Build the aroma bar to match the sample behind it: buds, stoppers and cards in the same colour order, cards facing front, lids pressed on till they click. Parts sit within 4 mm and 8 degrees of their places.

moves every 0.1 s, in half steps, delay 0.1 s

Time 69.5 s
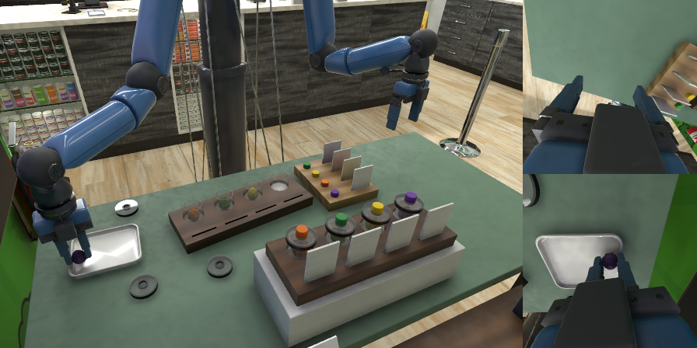C535 R402646380500600500414500449028e432574453 L608617486500600500417500444094e553583539

R542454525
R566460539
R584466548
R593472552
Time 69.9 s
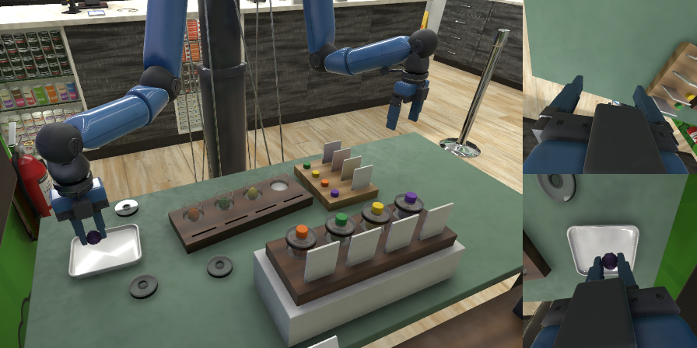C535 R413636386500600500414499449028e438578461 L608617486500600500417500444094e553583539

R595478554
R594484555
R595488557
R597490555
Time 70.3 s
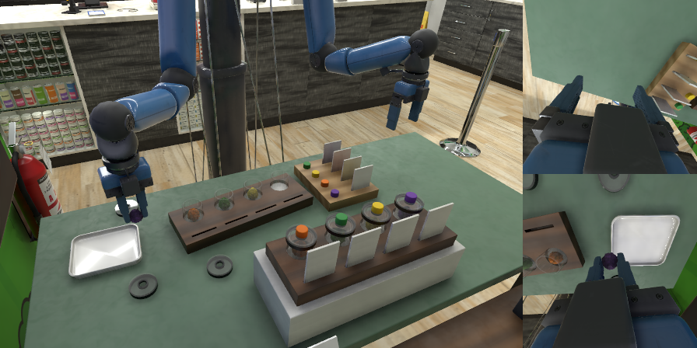C535 R433631398499600499414499449028e446583475 L608617487500600500417500444094e553583539

R597490555
R597492555
R597494555
R598494556
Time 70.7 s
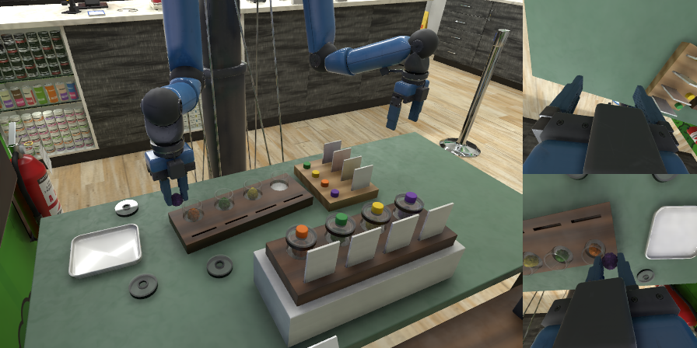C535 R454629410499600500414499449028e450585487 L608617487500600500417500444094e553583539

R598494556
R595496557
R597496555
R597494555
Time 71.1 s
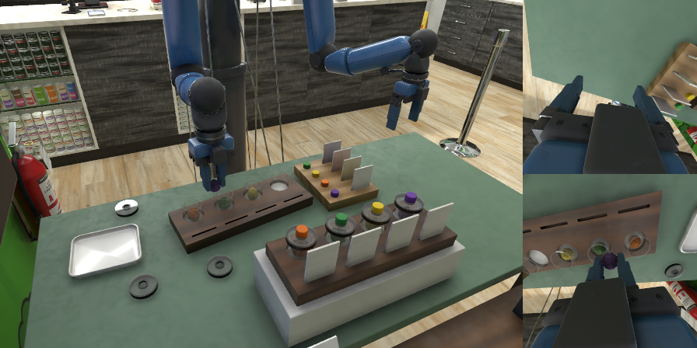C535 R475628422499600500414499449028e448585495 L608617487500600500417500444094e553583539

R597494555
R597496555
R597498555
R595504554
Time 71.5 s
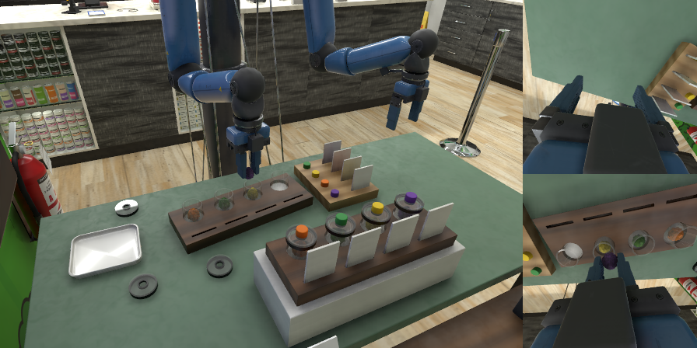C535 R496627434499600499414499449028e447585496 L608617487500600500417500444094e553583539

R589510549
R569518538
R548526527501502498500
R525534514
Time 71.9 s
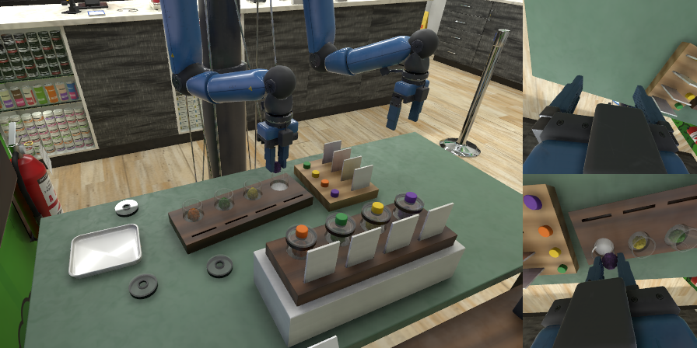C535 R513630444500600500414499449028e450585492 L608617487500600500417500444094e553583539

R508536503
R502524501
R499508502
hold
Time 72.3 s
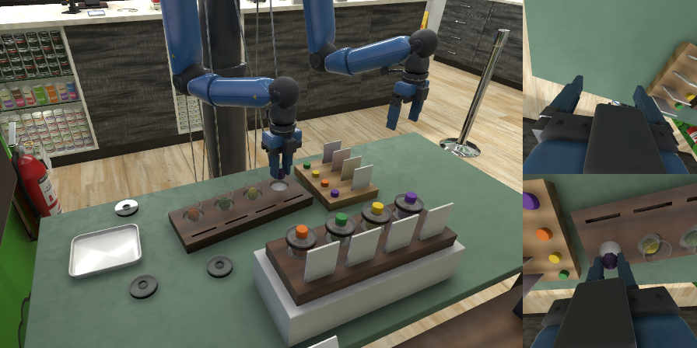C535 R515636445500600500414500450028e450585492 L608617487500600500417500444094e553583539

hold
R500500500500500500518
hold
hold
hold
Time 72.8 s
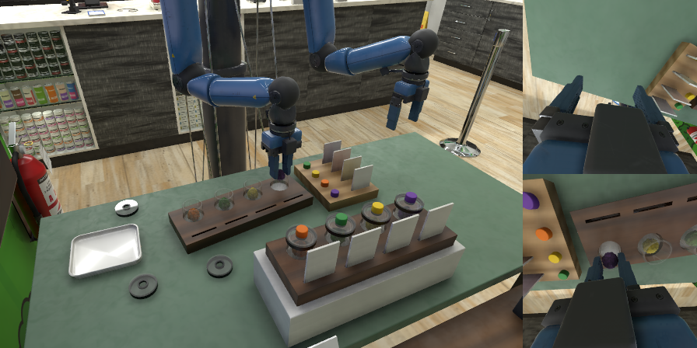C535 R514636445500600500414500450038e450585492 L608617487500600500417500444094e553583539

hold
hold
hold
R502484497500500500532
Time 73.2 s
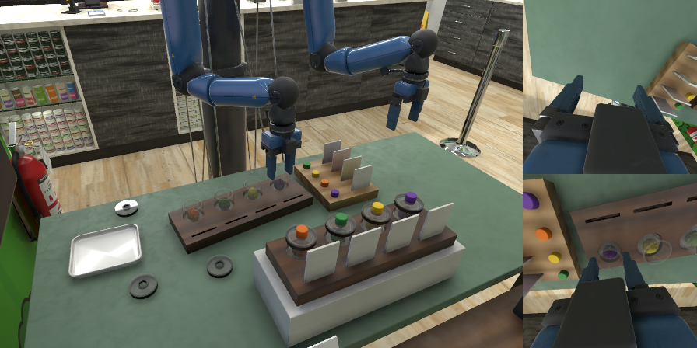C535 R514636445500600500414500450046e450585492 L608617487500600500417500444094e553583539

R503468490
R506468472
R513478454
R519490434
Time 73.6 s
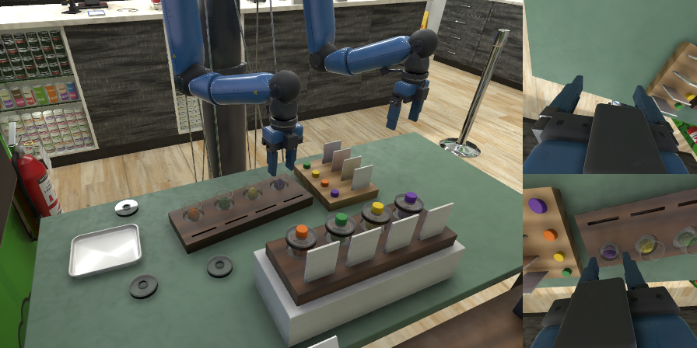C535 R515631442500600500414500450050e453585490 L608617487500600500417500444094e553583539

R524500417
R526510408
R527516407
R526520408
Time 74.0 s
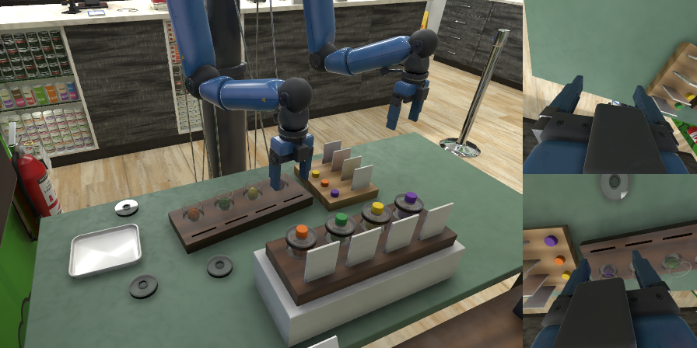C535 R521631422500600501414500450078e466582476 L608617487500600500417500444094e553583539

R524524410
R523530419
R520534432
R514534453
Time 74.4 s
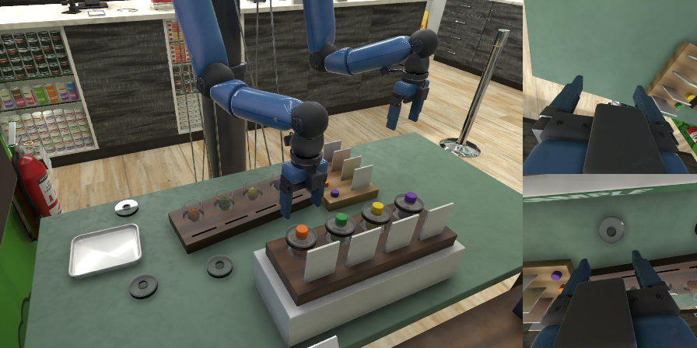C535 R526636406500600501414500450078e473578465 L608617487500600500417500444094e553583539

R508530473
R503518490
hold
hold
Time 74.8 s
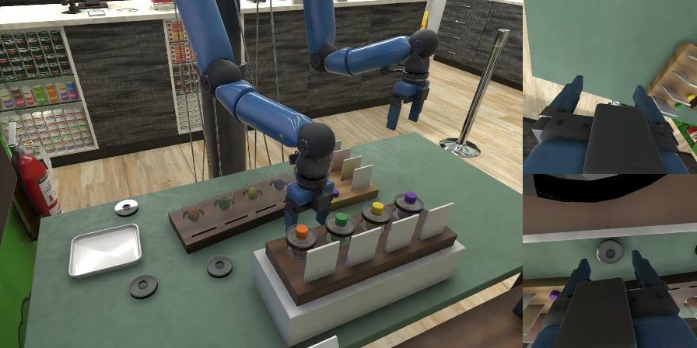C535 R528643398500600501414500450078e477574459 L608617486500600500417500444094e553583539

hold
R500522500
R498542499
R497542500
